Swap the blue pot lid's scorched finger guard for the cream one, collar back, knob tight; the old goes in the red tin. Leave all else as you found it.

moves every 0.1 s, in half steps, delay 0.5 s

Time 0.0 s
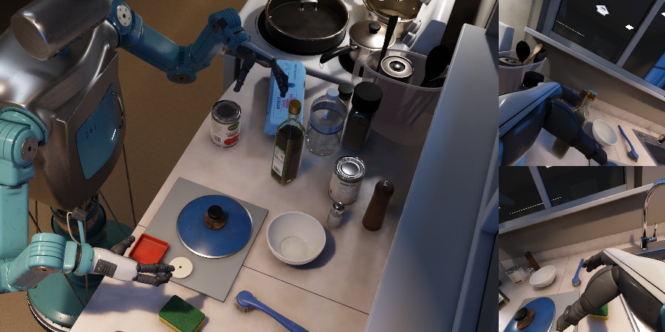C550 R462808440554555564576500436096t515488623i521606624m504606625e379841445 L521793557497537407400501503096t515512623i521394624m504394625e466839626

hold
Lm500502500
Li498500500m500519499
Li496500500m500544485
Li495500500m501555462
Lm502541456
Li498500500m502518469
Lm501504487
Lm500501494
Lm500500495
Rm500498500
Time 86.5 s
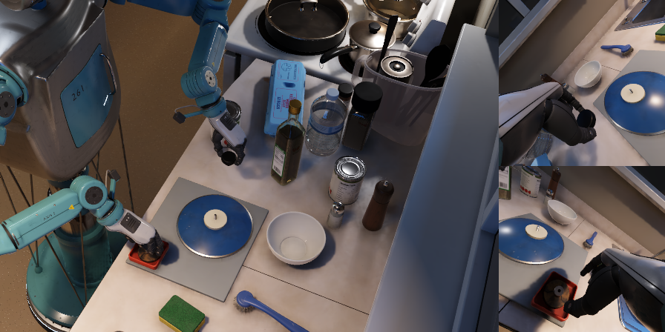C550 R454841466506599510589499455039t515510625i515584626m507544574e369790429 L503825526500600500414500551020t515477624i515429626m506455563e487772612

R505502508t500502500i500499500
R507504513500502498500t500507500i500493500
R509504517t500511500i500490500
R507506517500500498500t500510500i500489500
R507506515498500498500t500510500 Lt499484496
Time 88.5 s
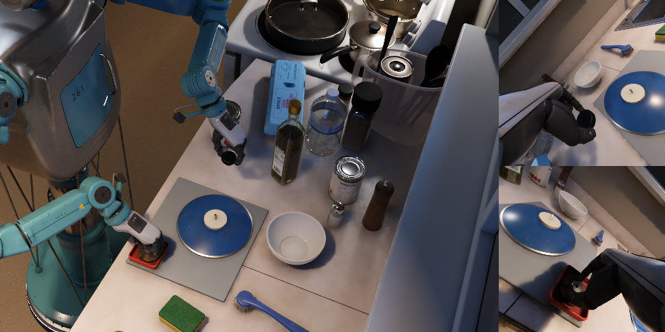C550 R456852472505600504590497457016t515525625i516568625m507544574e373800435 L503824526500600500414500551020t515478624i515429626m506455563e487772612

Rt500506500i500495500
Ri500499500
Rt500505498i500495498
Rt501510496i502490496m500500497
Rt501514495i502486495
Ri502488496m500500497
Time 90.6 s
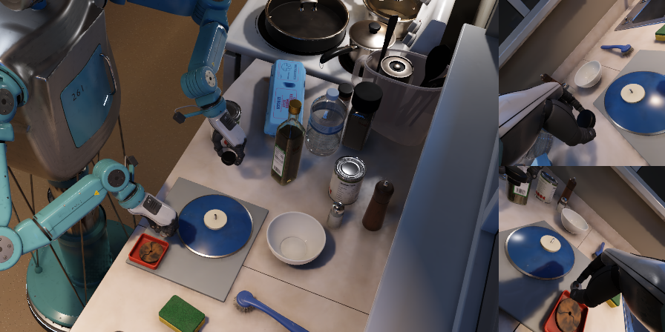C550 R467839478505600504593497464006t515532624i516562625m507544563e384800437 L503825526500600500414500551020t515478624i515429626m506455563e487772612

R546516526500490498500
R521518512
R506510503
hold
hold
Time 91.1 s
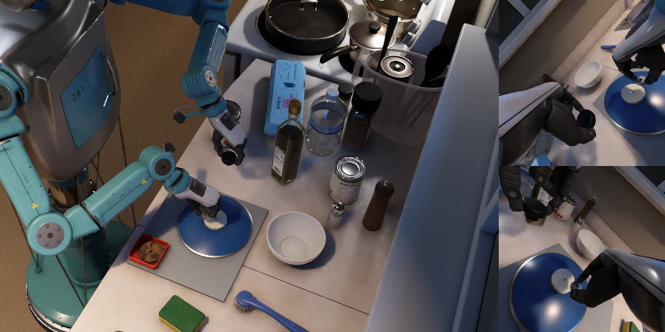C550 R492839492503600505598498480006t515532624i516562625m507544563e407804449 L503824526500600500414500551020t515478624i515429626m506455563e487772612

hold
R500502500
R500504500
R498508500
R498510500
R500510500
R500510500
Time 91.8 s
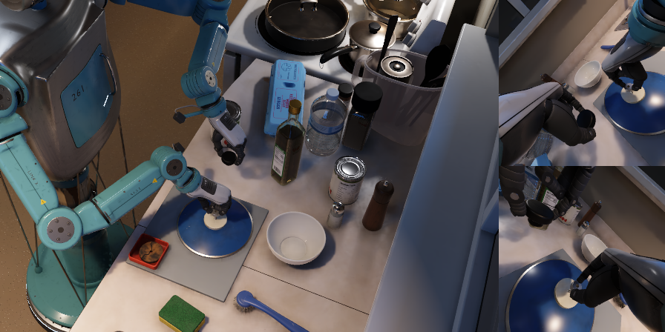C550 R496841495504600505599497483006t515532624i516562625m507544563e412804453 L503825526500600500414500551020t515478624i515429626m506455563e487772612

R500510500
R500510500
R500510500
R500510500
R500510500
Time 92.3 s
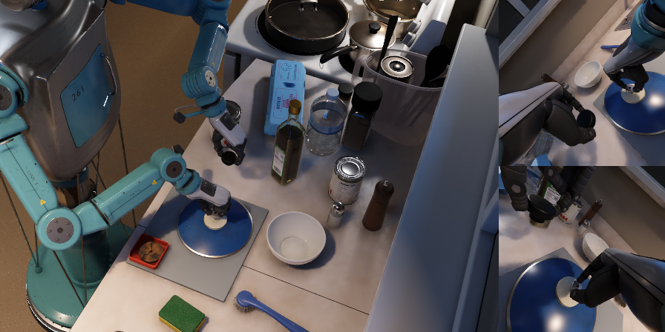C550 R496843495504600505599497483006t515532624i516562625m507544563e411805453 L503825526500600500414500551020t515478624i515429626m506455563e487772612

R500508500
R500506500
hold
hold
R500502500t501506498i501494498
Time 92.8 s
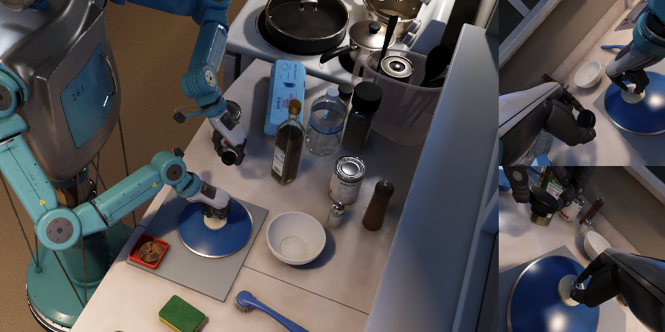C550 R496846495504600505599497483006t515532624i516562625m507544563e410806454 L503825526500600500414500551020t515478624i515429626m506455563e487772612

R500500500t501500500i500499500 L500500498500498500500
R498488498502500500500t500499500i500501500 L497502486500490500500
R498478494506502498500t500498500i500501500 L494504472500482500500
R495482486516506495500t500498500i500502500e482494479 L491504463500476500500
R491496483523510492500t500497500i500502500 L491504459500472500500
R488504479529514490500t500496500i500503500m500499503 L490504457500470498500
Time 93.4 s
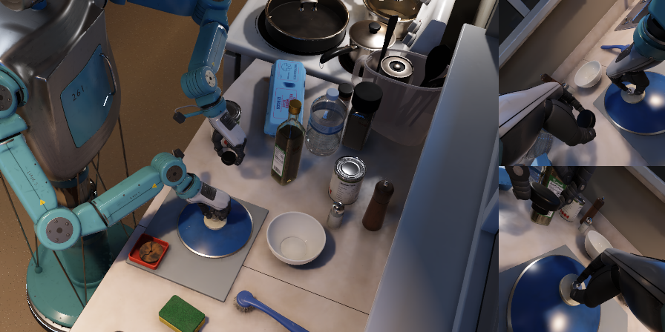C550 R496847495504600505599497483007t515531624i516562625m507544563e410806454 L503825526500600500414500551020t515478624i515429626m506455563e487772612

R486506477533514489500i500503500m500499506 L488506457500470500500
R486508475535514489500m499500508 L488506457500470500500
R486508475535514487500m499500506 L490506455500470498500
R486510477535516487500i500501500m500500505 L490504455500470498500
R486510477535516489500m500500502 L490504457500470500500e472498430
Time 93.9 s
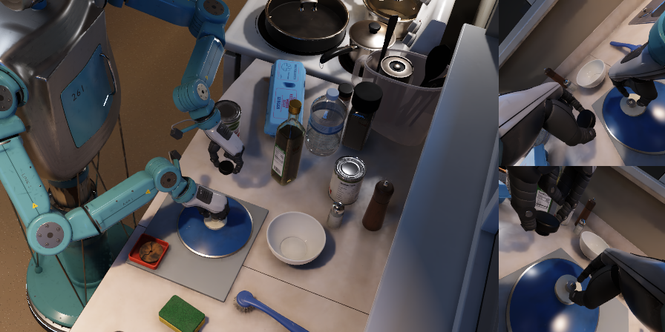C550 R495844493509598517597495477012t515528624i515565625m507544563e406805451 L502826517500600500406500533020t515478624i515429626m506455563e486774601

R486510477535514489500m500500502 L488506457500470500500e468496430
R486510477533514487500m500501502 L488508457500470498500
R486512479533514489500 L491514463500472498500
R488514481531514489500 L494518470500472500500
R491516485523512492500 L497520482500474500500
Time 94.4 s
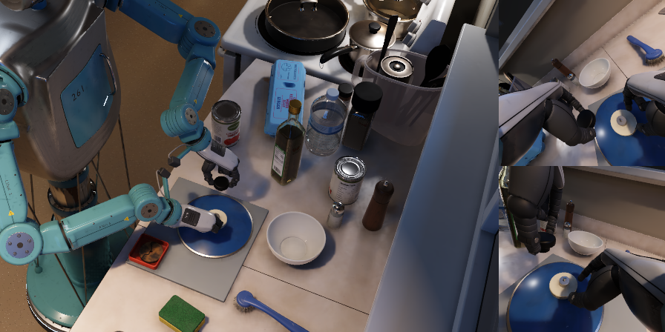C550 R492846487523586545593495463015t515525624i515568625m506543572e392808446 L499827505500600500400500506020t515478624i515429626m506455563e481777582

R493520489516508495500 L497522490500476498500
R496524496 L498528496500476498500
R498530498 L500532500500478500500
R500520500 L500532500500486500500
L500528500500492500500
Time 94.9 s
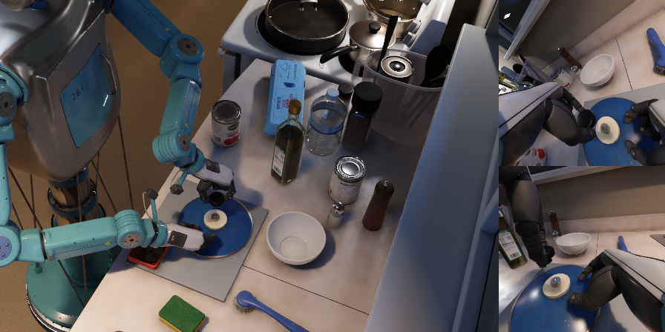C550 R489848483538567564587499450016t515525624i515569625m507544574e380809445 L496831496500600500402500479020t515478624i515429626m506455563e471777565

Rt498505499i500496499m500500499 L502516500
Rt498510498i500492498m500500497
Rt499514497i501489497
Rm500500497
Rt497506498i500495499m500500497
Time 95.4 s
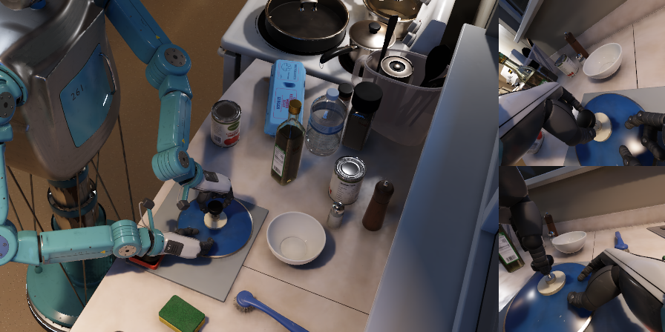C550 R488852481541562567585500448016t518525624i516568625m507544574e378810446 L496838495500600500408500462020t515478624i515429626m506455563e463779557

Rt497499500i499501501m500500497
Rt497495502i499504502m500500497 L502500498
Rt497493502i499506502m500500497
Rt497493502i498507502
Rt497492502i498507502m499500500
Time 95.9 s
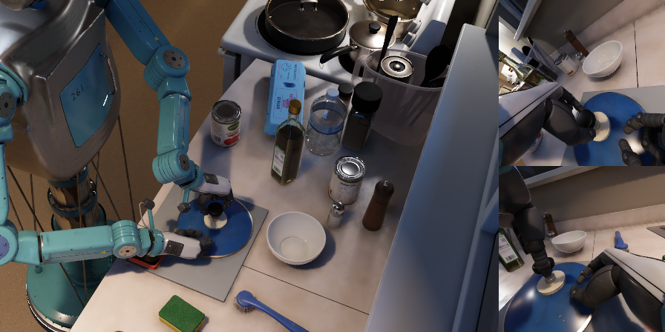C550 R488852481541562567585500448000t519536622i517558622m507544571e378810446 L496839495500600500408500461020t515478624i515429626m506455563e462780557

Ri499507502m500500502
Rt497493502i499507502m500500503
Ri499507502m500500503 L502502500
Rt497494501m500500503 L502504502
Rt497494501 L502506502
Rm500500502 L502506502
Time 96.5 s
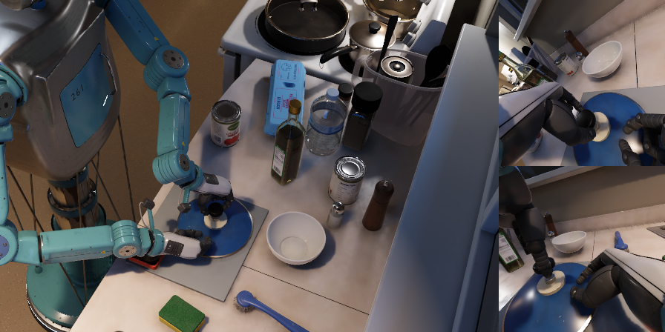C550 R488852481541562567585500448003t518533623i516560623m506544567e378810446 L496839495500600500408500461020t515478624i515429626m506455563e462780556

L500506500
L500506500
Ri499506501m500500501 L500506500
L502508500
hold
hold
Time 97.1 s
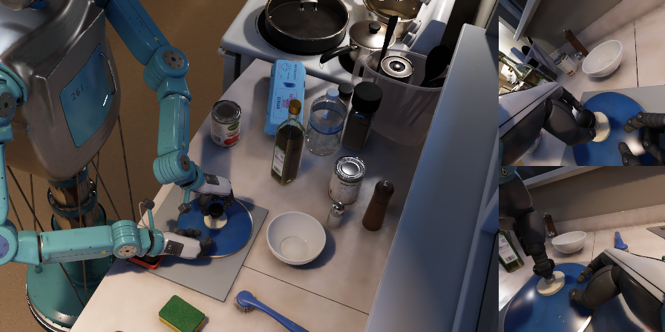C550 R488852481541562567585499448007t518530623i516562624m506544571e378810446 L496840495500600500408500461020t515478624i515429626m506455563e462780557

hold
L502504500500524500500
L502504500500550500500e546508552
L502502500498570502500
L502504500500584502500
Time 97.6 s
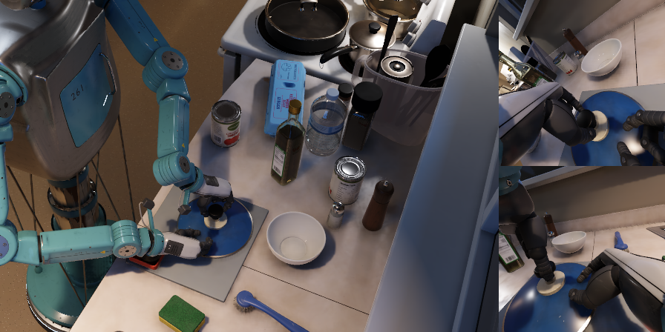C550 R488852481541562567585500448008t518530623i516563624m506544573e378810446 L496842495500600500408500461020t515478624i515429626m506455563e461781556

L502504500500590500500e555492578
L500502500500592500500
L500502500500592502500
L500504500500592502500e533480560
L500504500500592502500
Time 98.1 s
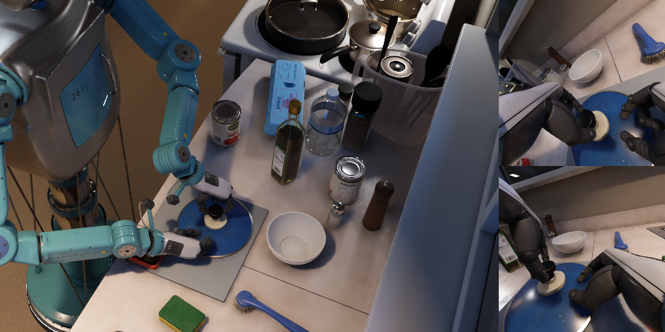C550 R488852481541562567585500448008t518530623i516563624m506544573e378810446 L496842495500600500400500498020t515478624i515429625m506455563e469782566

L500504500500592502500
L500502500500582502500e513472517
L500502500498572502500e508472501
L502502500498566502500t501485497i502517496
L502502500500564500500
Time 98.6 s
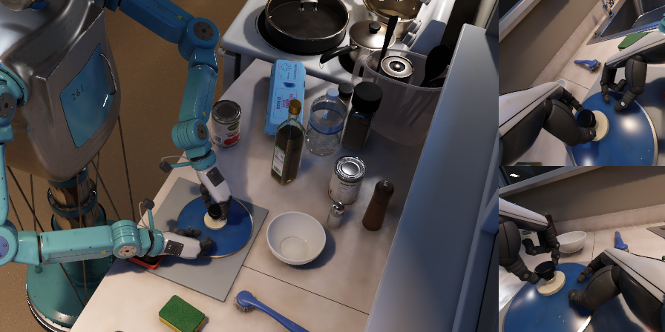C550 R488852481541562567585500448009t518530623i516564624m506544573e378810446 L496842495501600501432500573020t515477624i515429625m506455563e481779584

L502502500500566500500
L502502500500568500500
L502502500500568500500
L502504500500568500500
L500502500500548500500
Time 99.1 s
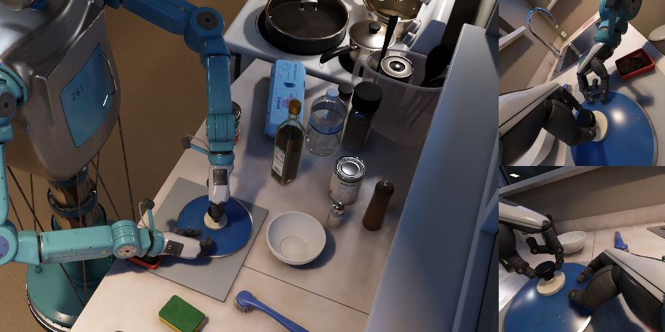C550 R488852481541562567585500448009t518530623i516564624m506544573e378810446 L496842495500600500494500600020t515477624i515428625m506455563e484772587

hold
hold
L500502500500502500500
hold
hold
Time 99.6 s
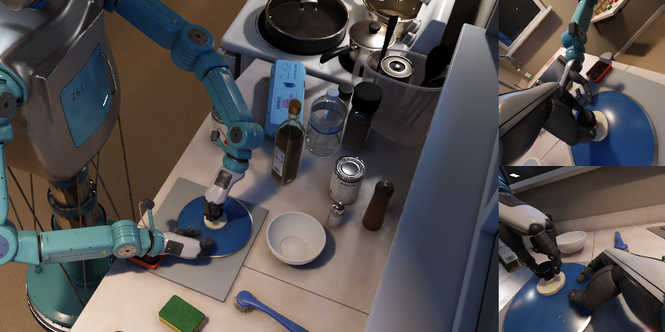C550 R488852481541562567585500448009t518530623i516564624m506544573e378810446 L496842495500600500551500586020t516477624i515429625m506455563e477777574

Lt500493499i501507499
Lt500500499i500500499m500500502
L502502500t500505500i500495500
Lm500500503
Lm500500503
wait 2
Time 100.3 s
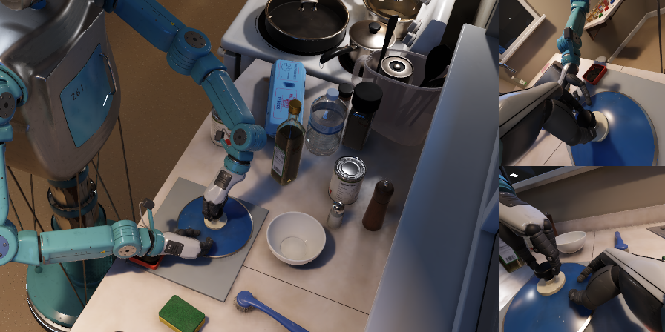C550 R488852481541562567585500448009t518530624i516564624m506544573e378810446 L496842495500600500555500583021t515478624i515429625m506455563e475777570

Lt500498500i500502500m500500501
Lt500494500i500506500m500500501
Lt501490499i501510499m500500502
Lt500489499i501511499
Lt498491499i502509499
Lt497491498i503509498
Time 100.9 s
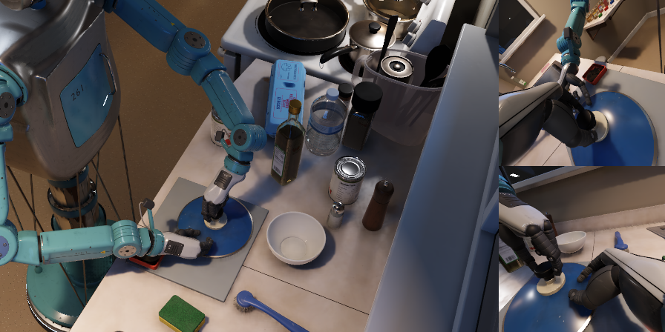C550 R488852481541562567585500448009t518530623i516564624m506544573e378810446 L496842495500600500555500583028t515483624i515424625m506456567e475777570

Lt495490498i505510498
Lt493489498i506510498
Lt493488499i507511498
Lt493487499i506512498
Lt494486499i505513498
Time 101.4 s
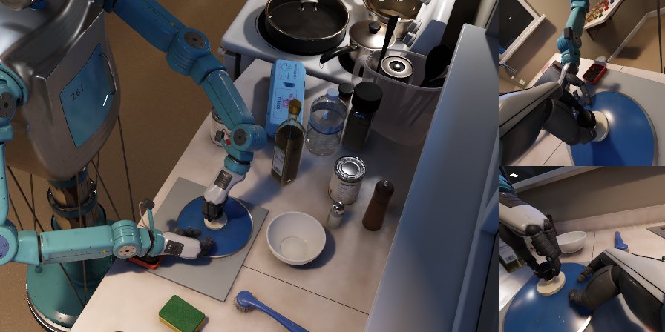C550 R488852481541562567585500448009t518530623i516564624m506544573e378810446 L496842495500600500555500583021t515478625i515428626m506456569e475777570

Lt496486499i503513498
Lt499487499i501512498
Lt496497500i504502500
Lt495501500i503499500
Lt497503500i502497500
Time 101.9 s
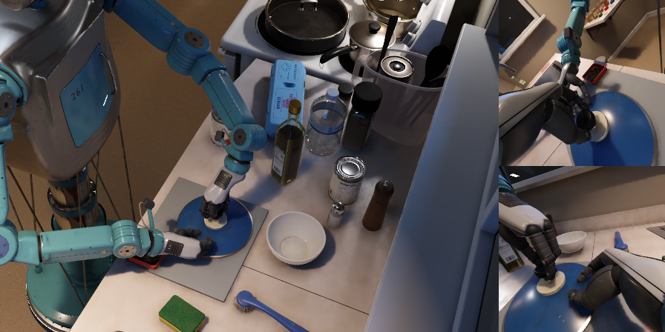C550 R488852481541562567585500448009t518530623i516564624m506544573e378810446 L496842495500600500555500583017t503475624i527431626m506456569e475777570

Lt504506500i496494500
Lt513509500i488491500
Lt519509500i482492500
Lt516505499i484496499
Lt510499499i491502499m500500501
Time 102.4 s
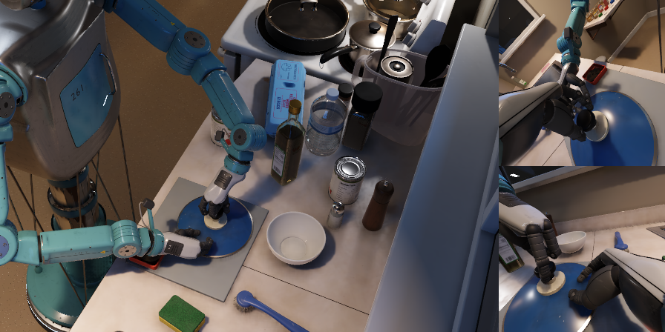C550 R488852481541562567585500448009t518529624i516564624m506544573e378810446 L496842495500600500555500583012t494472624i535434626m506456569e475777570

Lt504493499i497508499
Lt501490499i500510499
Lt498491499i501510499
Lt498491499i503509499
Lt496491499i504509499
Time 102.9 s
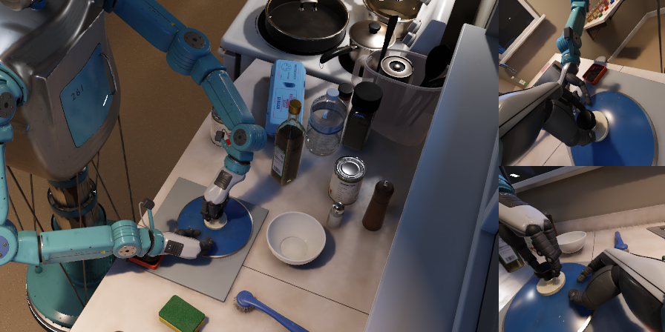C550 R488852481541562567585500448009t518529624i516564624m506544573e378810446 L496842495500600500555500583025t514481624i516425625m506456569e475777570

Lt495490498i506510498
Lt493489498i506511498
Lt493487499i507512498
Lt494486499i506513498
Lt496486499i504513498
Lt498486499i501512498
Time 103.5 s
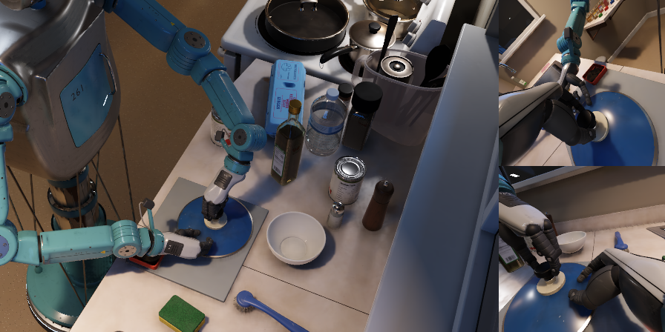C550 R488852481541562567585500448009t518529624i516564624m506544573e378810446 L496842495500600500555500583021t512478625i518429626m506456570e475777570

Lt496496500i503503500
Lt495500500i503500500
Lt496501500i503498500
Lt501505500i499495500
Lt509508500i491492500
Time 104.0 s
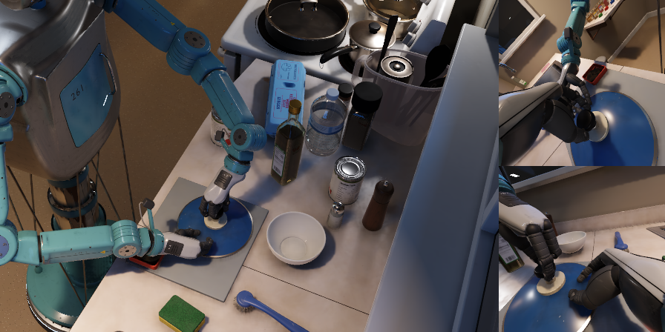C550 R488852481541562567585499448009t518529624i516564624m506544573e378810446 L496842495500600500555500583013t500473624i531434626m506456570e475777570

Lt517510500i484491500
Lt518508500i482494500
Lt513502499i488499499
Lt506495499i495506499
Lt502490499i499510499
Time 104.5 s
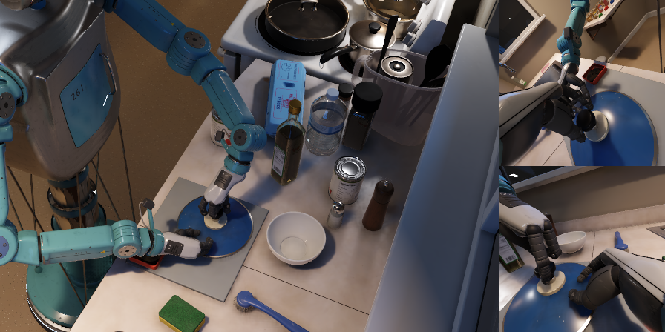C550 R488852481541562567585500448009t518529624i516564624m506544573e378810446 L496842495500600500555500583014t495473625i534432626m506456570e475777570

Lt499490499i501510499
Lt498491499i502509499
Lt497491498i504509498
Lt495490498i505510498
Lt494489499i506510498
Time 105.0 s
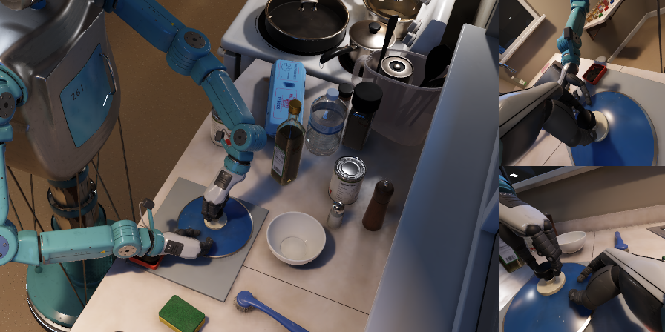C550 R488852481541562567585500448009t518529624i516564624m506544573e378810446 L496842495500600500555500583024t515480624i515427625m506456570e475777570

Lt493488499i506511498
Lt493487499i506512498
Lt495486499i505513498
Lt497486499i503513498
Lt495495500i504505500
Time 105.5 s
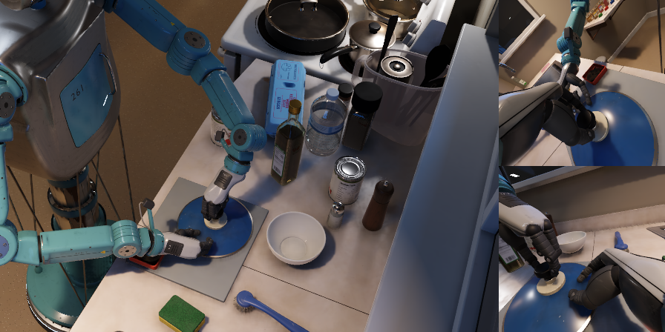C550 R488852481541562567585500448009t518529624i516564624m506544573e378810446 L496842495500600500555500583020t511478624i519429626m506456570e475777570

Lt496498500i504501500
Lt496501500i503498500
Lt499503500i501497500
Lt505507500i494493500
Lt514509500i486491500
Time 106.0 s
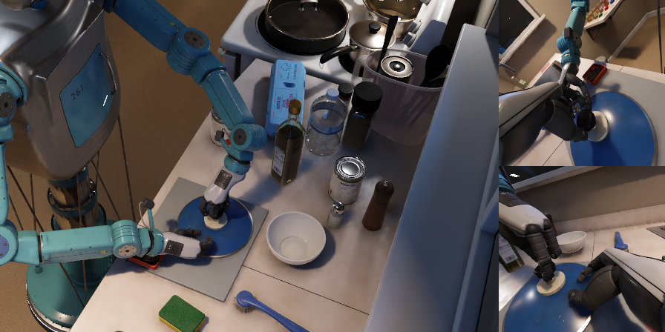C550 R488852481541562567585499448009t518529624i516564624m506544573e378810446 L496842495500600500555500583011t498472624i532435626m506456570e475777570

Lt519509500i482492500
Lt516505499i486497499
Lt509498499i493504499
Lt503492499i498509499
Lt501489499i500511499
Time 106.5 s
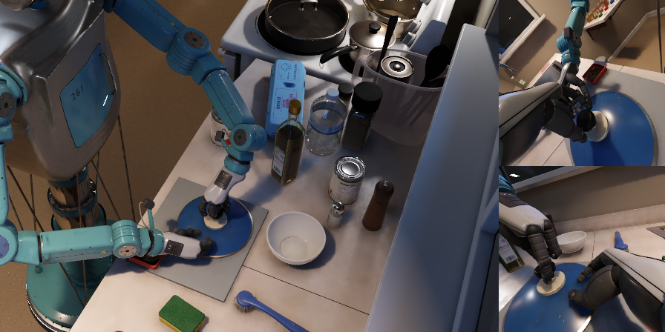C550 R488852481541562567585500448009t518529624i516564624m506544573e378810446 L496842495500600500555500583017t498475625i532430626m506456570e475777570

Lt498491499
Lt497491499i502509499
Lt495491498i504509498
Lt494490498i506510498
Lt493488498i507511498
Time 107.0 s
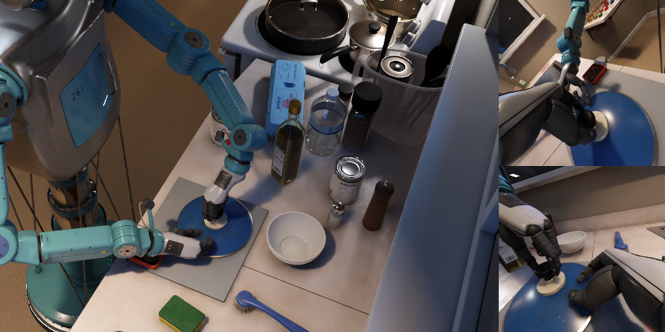C550 R488852481541562567585500448009t518529624i516564624m506544573e378810446 L496842495500600500555500583021t515478624i515428625m506456570e475777570

Lt493487499i507512498
Lt494486499i506513498
Lt496486499i504513498
Lt498486499i501512498
Lt496497500i503502500
Lt495500500i503499500
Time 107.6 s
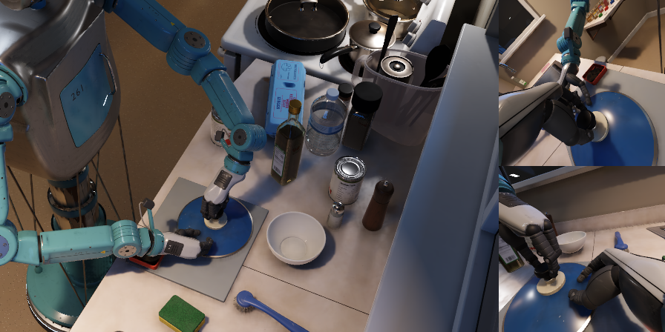C550 R488852481541562567585499448009t518529624i516564624m506544573e378810446 L496842495500600500555500583020t508477624i522429626m506456570e475777570

Lt497502500i503497500
Lt502506500i497494500
Lt511509500i489491500
Lt518509500i483491500
Lt517507500i483495500
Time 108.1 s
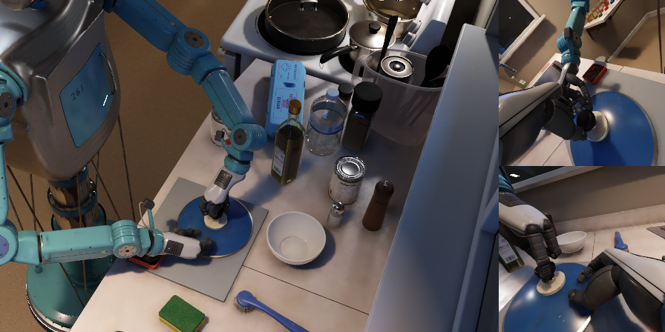C550 R488852481541562567585499448009t518529624i516564624m506544573e378810446 L496842495500600500555500583010t497471624i533436626m506456570e475777570

Lt511500499i490501499
Lt505494499i496507499
Lt502489499i500511499
Lt499490499i501510499
Lt498491499i502509499
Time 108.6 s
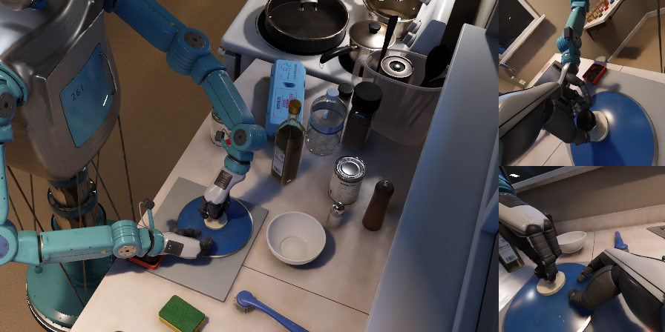C550 R488852481541562567585500448009t518529624i516564624m506544573e378810446 L496842495500600500555500583023t505479625i525426626m506456570e475777570

Lt497491498i504509498
Lt495490498i506510498
Lt493489498i506511498
Lt493488499i507511498
Lt494487499i506512498
